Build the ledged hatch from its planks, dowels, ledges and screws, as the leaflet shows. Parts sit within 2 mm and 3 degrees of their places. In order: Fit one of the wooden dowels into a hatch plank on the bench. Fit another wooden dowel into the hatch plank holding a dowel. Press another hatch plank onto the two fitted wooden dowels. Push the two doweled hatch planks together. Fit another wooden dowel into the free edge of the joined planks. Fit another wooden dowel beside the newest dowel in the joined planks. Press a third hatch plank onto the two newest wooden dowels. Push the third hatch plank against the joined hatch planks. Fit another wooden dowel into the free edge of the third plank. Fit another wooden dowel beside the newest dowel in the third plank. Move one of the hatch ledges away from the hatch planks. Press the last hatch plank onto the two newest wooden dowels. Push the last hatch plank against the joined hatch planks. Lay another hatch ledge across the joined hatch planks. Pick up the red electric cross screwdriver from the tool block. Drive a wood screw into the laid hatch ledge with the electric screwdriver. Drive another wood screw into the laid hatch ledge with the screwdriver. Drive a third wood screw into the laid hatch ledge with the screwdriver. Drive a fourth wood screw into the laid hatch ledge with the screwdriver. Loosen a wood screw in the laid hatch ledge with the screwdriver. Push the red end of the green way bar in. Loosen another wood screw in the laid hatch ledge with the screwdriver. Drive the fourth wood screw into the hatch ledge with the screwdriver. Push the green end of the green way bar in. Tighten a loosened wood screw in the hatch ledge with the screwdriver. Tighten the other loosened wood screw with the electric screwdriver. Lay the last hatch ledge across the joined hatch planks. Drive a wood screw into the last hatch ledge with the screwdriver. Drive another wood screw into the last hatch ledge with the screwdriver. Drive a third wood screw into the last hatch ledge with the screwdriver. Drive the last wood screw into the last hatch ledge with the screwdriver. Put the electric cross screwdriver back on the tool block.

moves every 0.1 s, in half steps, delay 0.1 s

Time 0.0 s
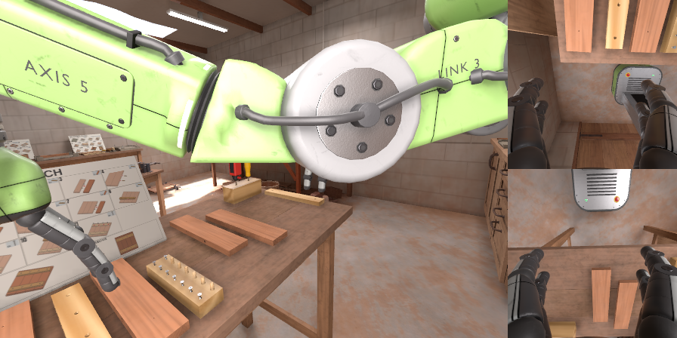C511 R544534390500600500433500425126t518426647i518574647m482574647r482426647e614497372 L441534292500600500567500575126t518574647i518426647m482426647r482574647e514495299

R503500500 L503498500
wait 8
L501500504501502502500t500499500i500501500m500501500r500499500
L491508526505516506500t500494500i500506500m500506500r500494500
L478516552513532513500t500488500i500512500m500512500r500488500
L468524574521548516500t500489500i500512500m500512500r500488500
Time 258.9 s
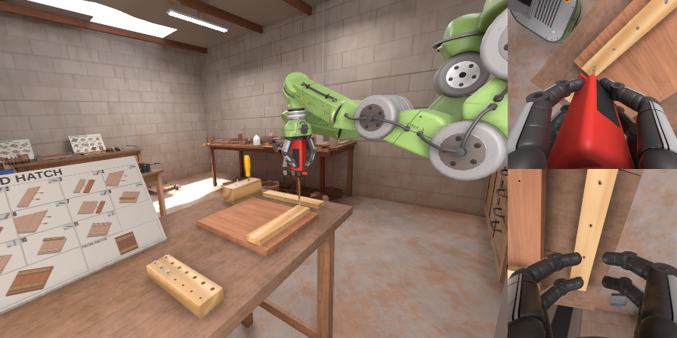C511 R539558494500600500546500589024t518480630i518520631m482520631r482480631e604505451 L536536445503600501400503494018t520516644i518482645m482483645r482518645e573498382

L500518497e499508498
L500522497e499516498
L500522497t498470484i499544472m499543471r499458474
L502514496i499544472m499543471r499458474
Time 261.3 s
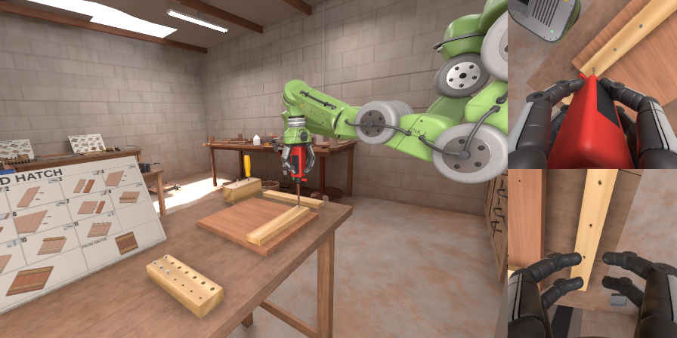C511 R539558493500600500546500589024t518480630i518520631m482520631r482480631e604506451 L536540445503600501400503494018t521516644i518482645m482483645r482518645e573500382

L501520492i499544472m499543470r499458473
L501524492i499544472m499543470r499458473
L499526493i500544471m500543472e499510496
Le499508498
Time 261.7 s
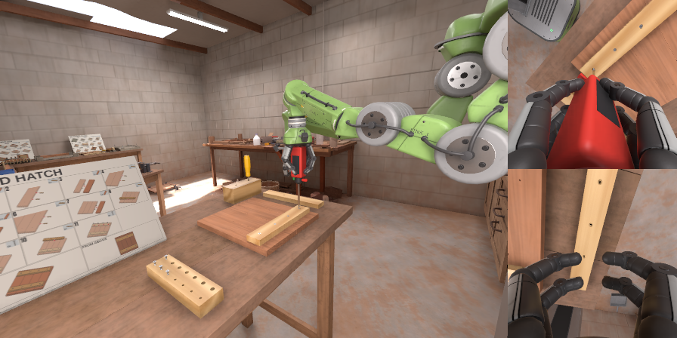C511 R540558493499600500546500589024t518480630i518520631m482520631r482480631e604505451 L536541445502600502400502494018t521516644i518482645m482483645r482518645e573501381

L501526494
L501526494
L501526494
L501528494
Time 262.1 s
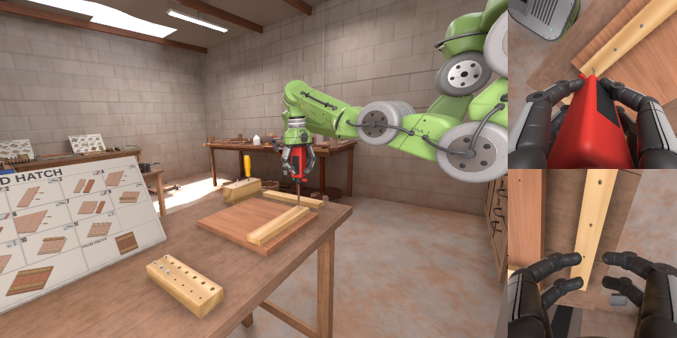C511 R539558493499600500546500589024t518480630i518520631m482520631r482480631e604505451 L536541445503600502400503494018t521516644i518482645m482483645r482518645e573501381

hold
hold
L501530494
hold
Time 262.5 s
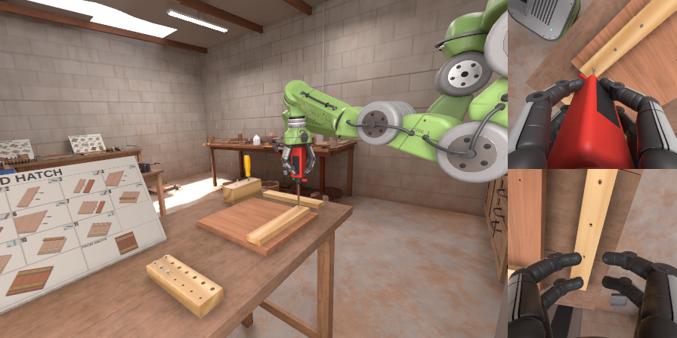C511 R539558493499600500546500589024t518480630i518520631m482520631r482480631e604505452 L536541445502600502400503494018t521516644i518482645m482483645r482518645e573501381

hold
L501532494
hold
hold
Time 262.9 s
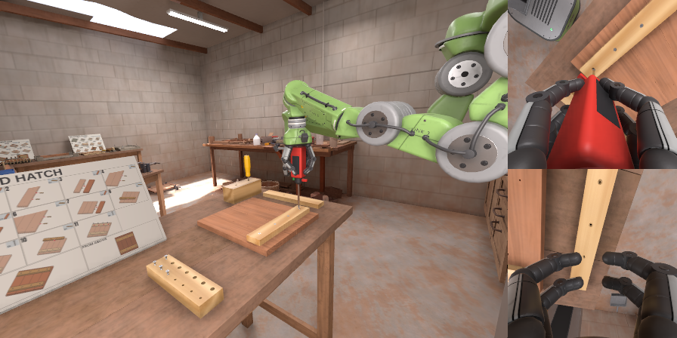C511 R539558493499600500546500589024t518480630i518520631m482520631r482480631e604505452 L536541445502600502400503494018t521516644i518482645m482483645r482518645e573501381

L501534494
hold
hold
L501536494
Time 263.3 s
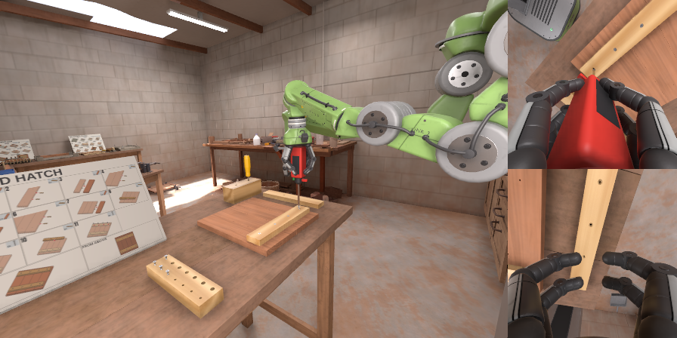C511 R539558493499600500546500589024t518480630i518520631m482520631r482480631e604505452 L536541445502600502400503494018t521516644i518482645m482484645r482518645e573501381

hold
L499538493
hold
hold
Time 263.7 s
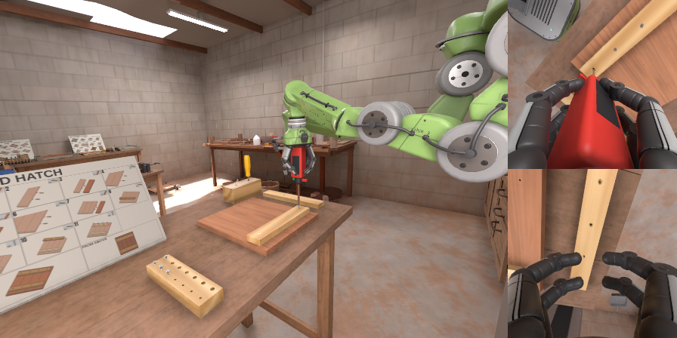C511 R540558493499600500546500589024t518480630i518520631m482520631r482480631e603505452 L536541445502600502400503494018t521516644i518482645m482483645r482518645e573501381

L501540494
hold
hold
L501542494
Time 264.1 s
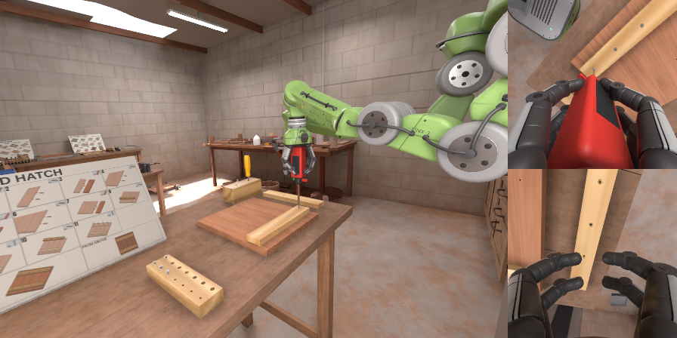C511 R540558493499600500546500589024t518480630i518520631m482520631r482480631e603505452 L536541445502600502400503493018t521516644i518482645m482483645r482518645e573501381

hold
hold
L499544493
hold
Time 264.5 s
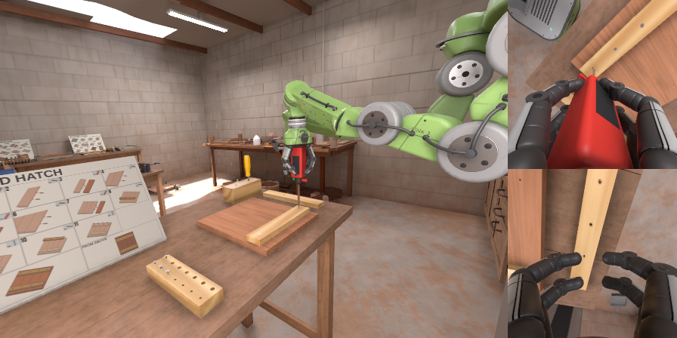C511 R540558493499600500546500589024t518480630i518520631m482520631r482480631e603505452 L536541445502600503400502493018t521515644i518482645m482483645r482517644e573501381

hold
hold
hold
hold
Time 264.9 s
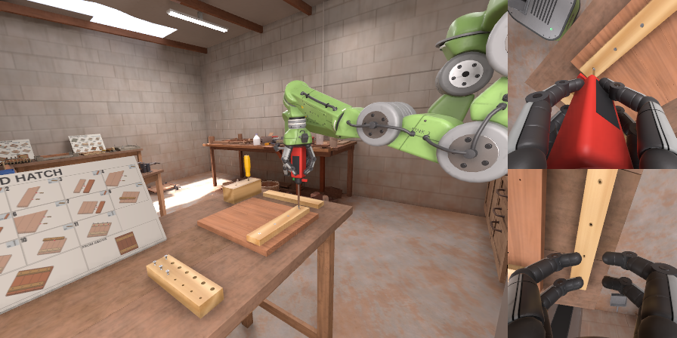C511 R540558493499600500546500589024t518480630i518520631m482520631r482480631e603505452 L536541445502600503400502493018t521515644i518482645m482483645r482517644e573501381

hold
hold
L501532494
L501518494
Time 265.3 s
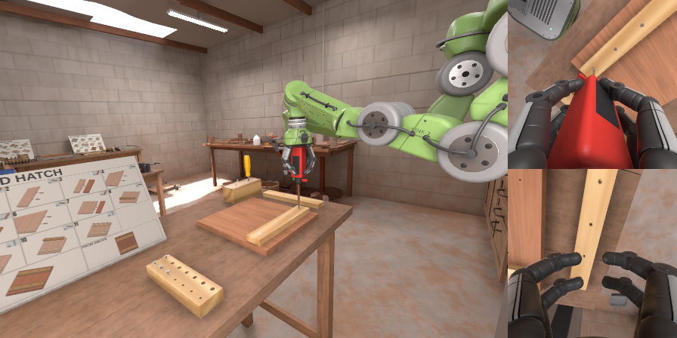C511 R540558493499600500546500589024t518480630i518520631m482520631r482480631e603505452 L536541445502600502400503493018t521515644i518482645m482483645r482517644e573501381

L500502497
L502488499
L503486500
hold
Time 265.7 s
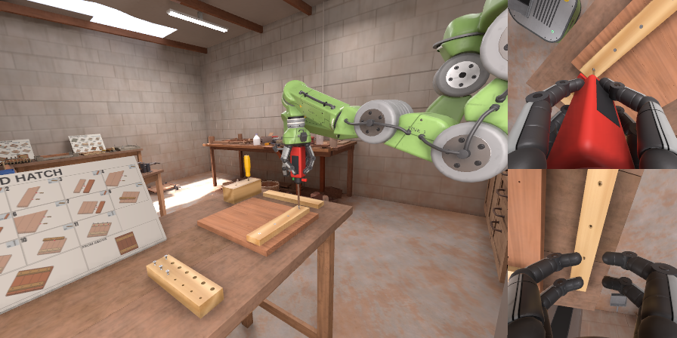C511 R539559494500600500546500589024t518480630i518520631m482520631r482480631e604505452 L535540445503600501400503494018t521516644i518482645m482483645r482517645e573500382

hold
hold
hold
hold
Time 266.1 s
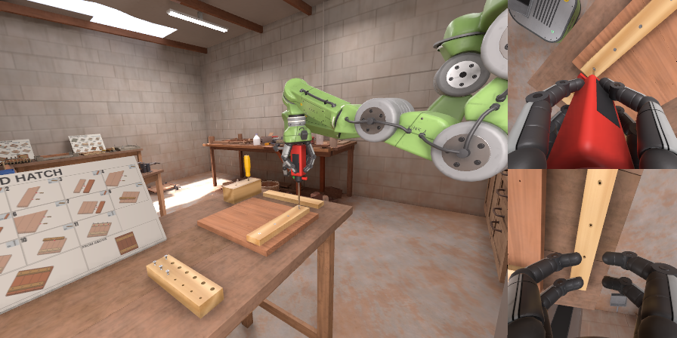C511 R539558493499600500546500589024t518480630i518520631m482520631r482480631e604505451 L536539445503600501400503494018t521516644i518482645m482483645r482518645e573499382

L500498497
hold
hold
hold
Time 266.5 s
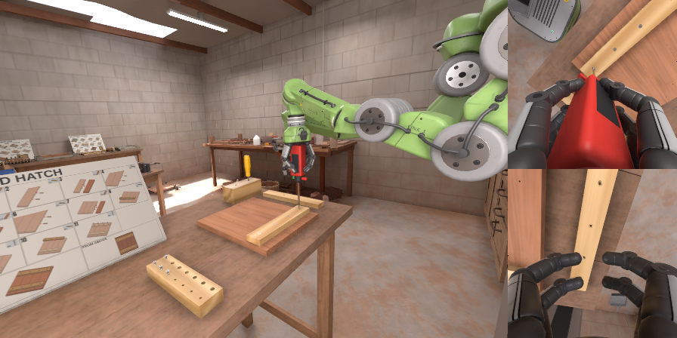C511 R539558494500600500546500589024t518480630i518520631m482520631r482480631e604505451 L536539445503600501400503494018t521516644i518482645m482483645r482518645e573499382

hold
hold
L502500496
L502504496
L502508496
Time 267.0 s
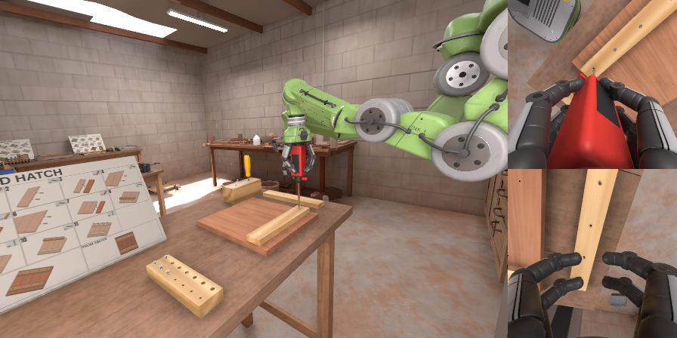C511 R539558494500600500546500589024t518480630i518520631m482520631r482480631e604505451 L536540445503600501400503494018t521516644i518482645m482483645r482517645e573499382

L501508494
L502510493
hold
L503512495
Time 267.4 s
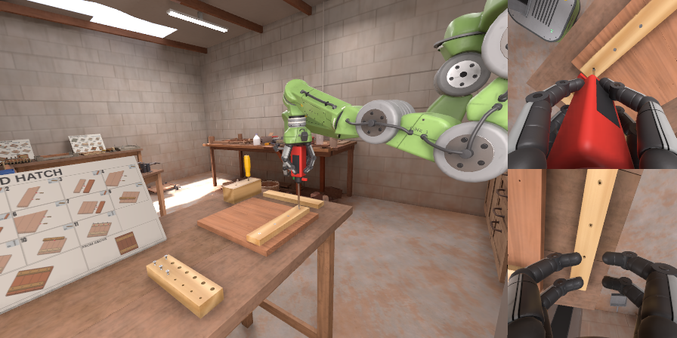C511 R539558493499600500546500589024t518480630i518520631m482520631r482480631e604505451 L536540445503600501400503494018t521516644i518482645m482483645r482518645e573500381

hold
L503508495
hold
hold
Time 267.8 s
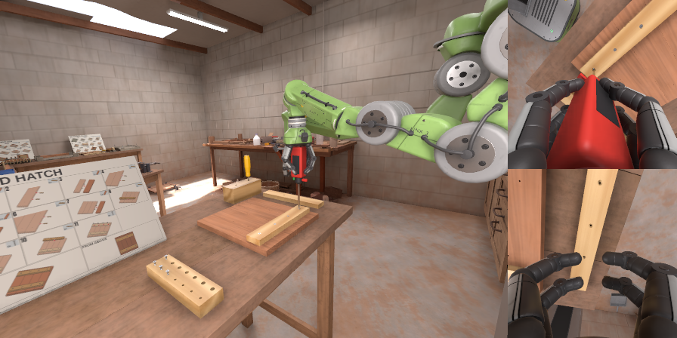C511 R539558494500600500546500589024t518480630i518520631m482520631r482480631e604505451 L536541445502600502400502494018t521516644i518482645m482483645r482518645e574501381

hold
hold
hold
hold
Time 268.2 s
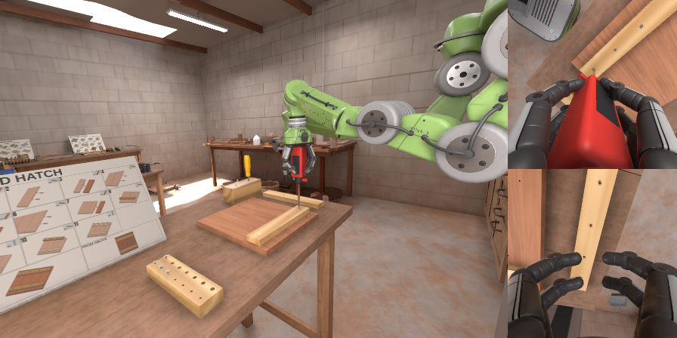C511 R539558494500600500546500589024t518480630i518520631m482520631r482480631e604505451 L536541445502600502400502494018t521516644i518482645m482483645r482518645e574501381

hold
hold
hold
L502516493
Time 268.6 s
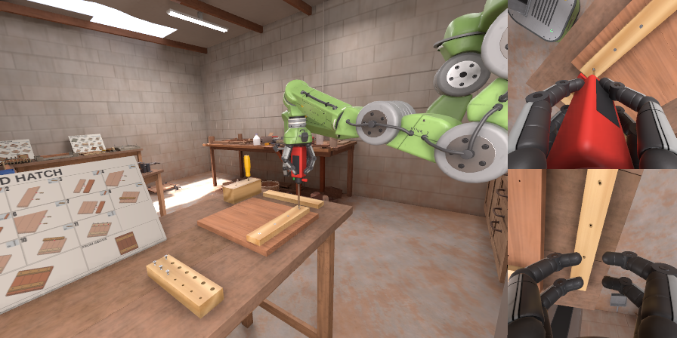C511 R539558494500600500546500589024t518480630i518520631m482520631r482480631e604505451 L536541445502600502400502494018t521516644i518482645m482483645r482518645e574501381

L504522492
L504524492
L502524493
hold
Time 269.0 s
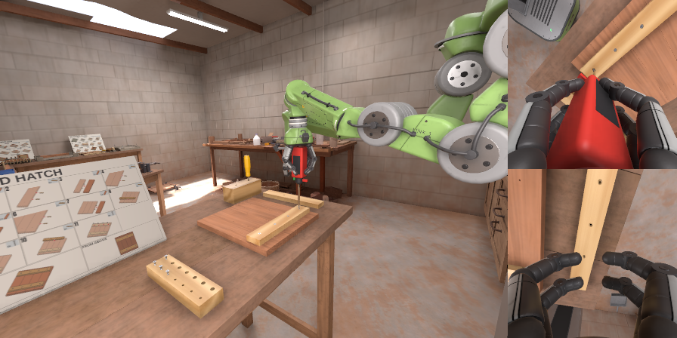C511 R540558493499600500546500589024t518480630i518520631m482520631r482480631e604505451 L536541444502600503400502494018t521516644i518482645m482483645r482518645e574501381

L501524494
hold
L502526493
hold
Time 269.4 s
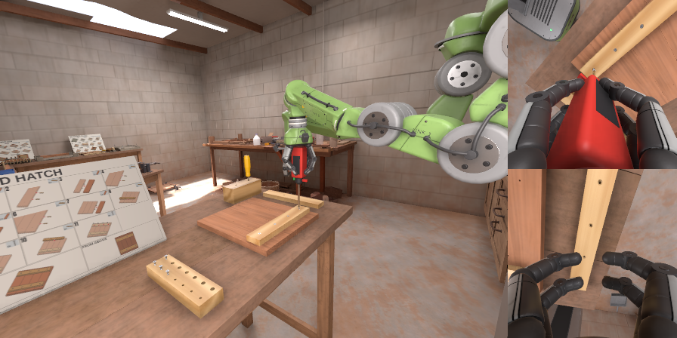C511 R539558493499600500546500589024t518480630i518520631m482520631r482480631e604505451 L536541445502600503400502494018t521516644i518482645m482483645r482518645e574502381

hold
hold
L503528495
hold
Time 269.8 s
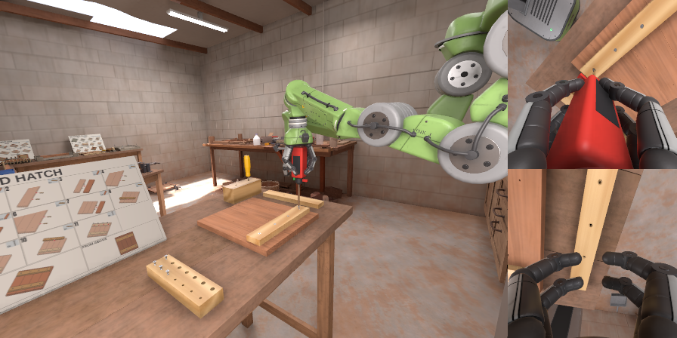C511 R539558493499600500546500589024t518480630i518520631m482520631r482480631e604505451 L536541445502600503400502494018t521516644i518482645m482483645r482518645e574502381

hold
hold
L501528494
hold
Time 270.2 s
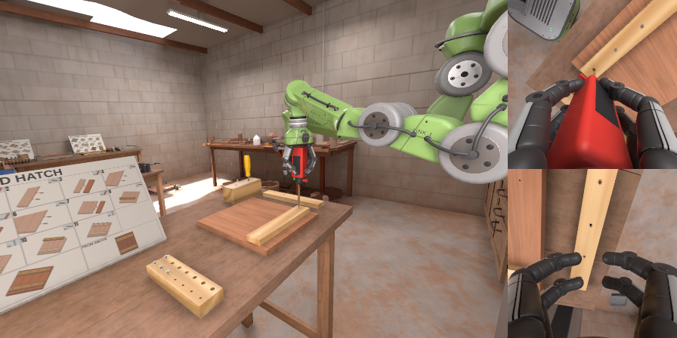C511 R539558493499600500546500589024t518480630i518520631m482520631r482480631e604505451 L536541445502600503400502494018t521516644i518482645m482483645r482518645e574502381

hold
hold
hold
hold
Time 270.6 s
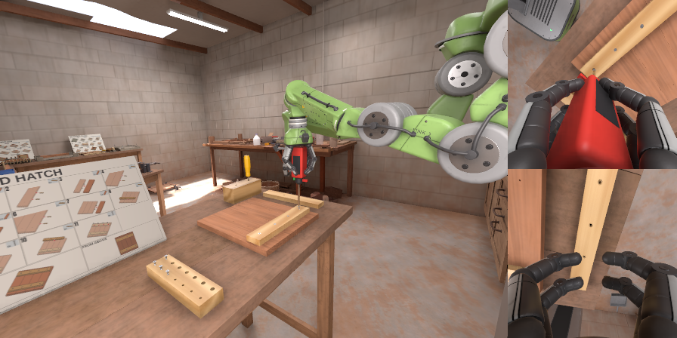C511 R539558493499600500546500589024t518480630i518520631m482520631r482480631e604505451 L536541445502600503400502494018t521516644i518482645m482483645r482518645e574502381

hold
hold
hold
hold
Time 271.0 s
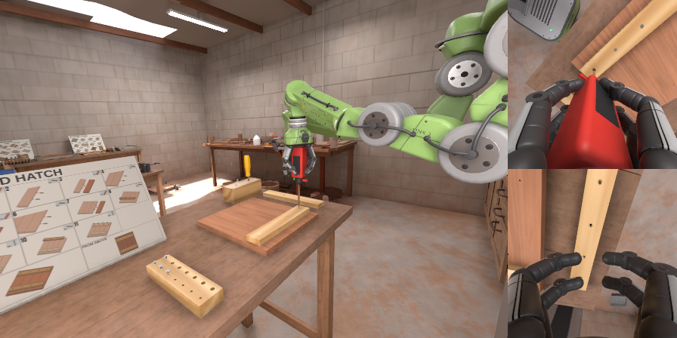C511 R539558493499600500546500589024t518480630i518520631m482520631r482480631e604505451 L536541445502600503400502494018t521516644i518482645m482483645r482518645e574502381

hold
hold
hold
hold
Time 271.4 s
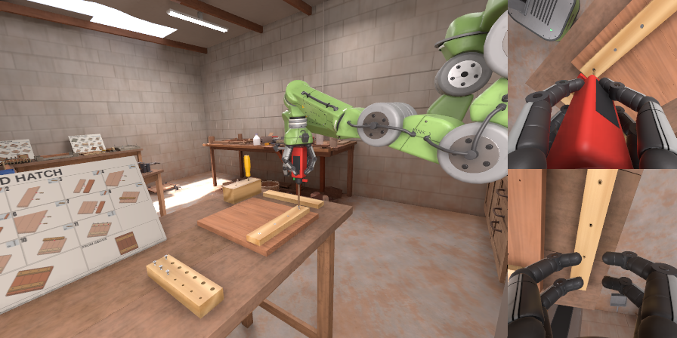C511 R539558493499600500546500589024t518480630i518520631m482520631r482480631e604505451 L536541445502600503400502494018t521516644i518482645m482483645r482518645e574502381

hold
hold
hold
hold
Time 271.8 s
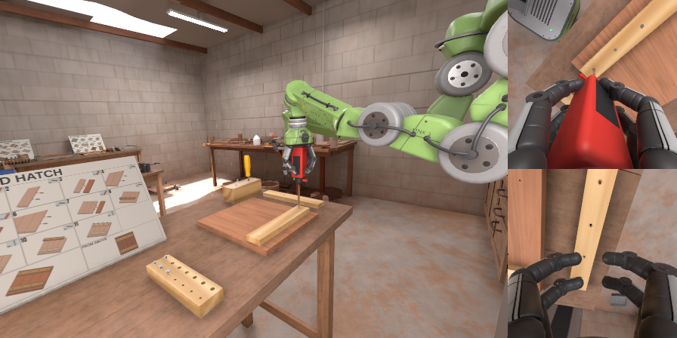C511 R539558493499600500546500589024t518480630i518520631m482520631r482480631e604505451 L536541445502600503400502494018t521516644i518482645m482483645r482517645e574502381

hold
hold
hold
hold
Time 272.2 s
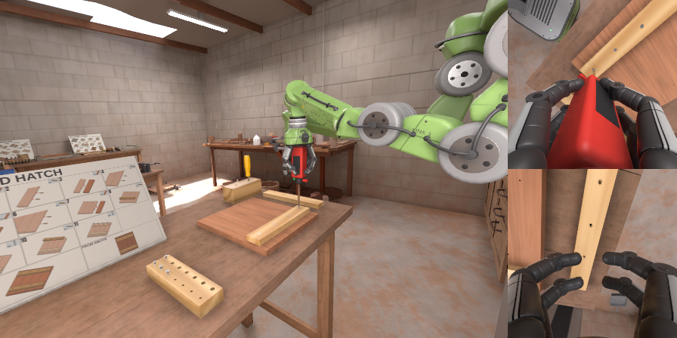C511 R539558493499600500546500589024t518480630i518520631m482520631r482480631e604505451 L536541445502600503400502494018t521516644i518482645m482483645r482518645e574502381

hold
hold
hold
L503518495
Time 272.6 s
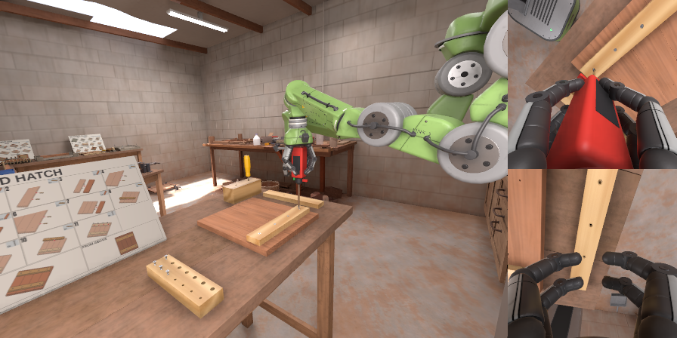C511 R539558493499600500546500589024t518480630i518520631m482520631r482480631e604505451 L536541445502600503400502494018t521516644i518482645m482483645r482517645e574502381

L505510496
L506506498
L506506498
L507506496
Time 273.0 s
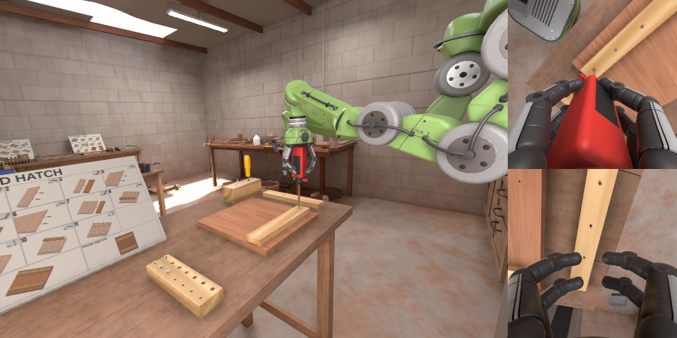C511 R539559494500600500546500589024t518480630i518520631m482520631r482480631e604505451 L536541445502600502400502494018t521516644i518482645m482484645r482518645e574501381

hold
L506510495
L503514495
L502520493
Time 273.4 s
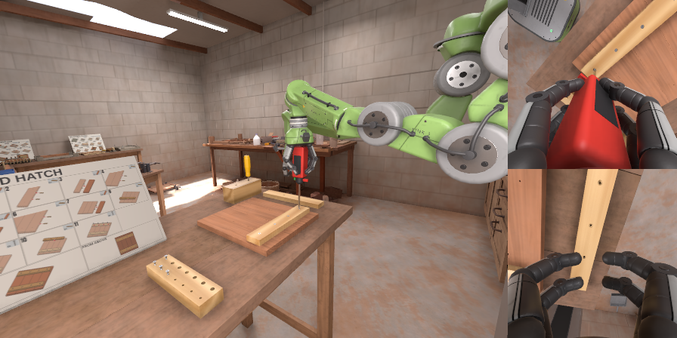C511 R539558493500600500546500589024t518480630i518520631m482520631r482480631e604505451 L537541445502600502400502494018t521516644i518482645m482484645r482518645e574501381

L502522493
L502524493
hold
hold
